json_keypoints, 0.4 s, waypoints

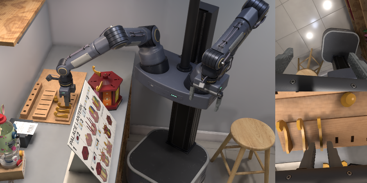R 502 -389 63, 0 0 -100, -86 -51 0, 22. L 344 284 310, 0 0 -100, 0 -100 0, 110. Base. Camera 1508 696 1292, -66 -43 -62, -58 82 5
{"right": {"points": [501.9, -389.2, 183.3, 519.6, -378.1, 63.3, 483.5, -399.7, 63.3]}, "left": {"points": [344.0, 284.6, 429.7, 343.7, 219.5, 309.7, 343.7, 349.5, 309.6]}, "base": [0.0, 0.0, 0.000]}

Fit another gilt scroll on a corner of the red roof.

{"right": {"points": [501.3, -388.3, 157.4, 509.8, -383.6, 37.4, 492.6, -393.9, 37.5]}, "left": {"points": [344.1, 284.3, 429.6, 343.8, 219.3, 309.6, 343.8, 349.3, 309.7]}}
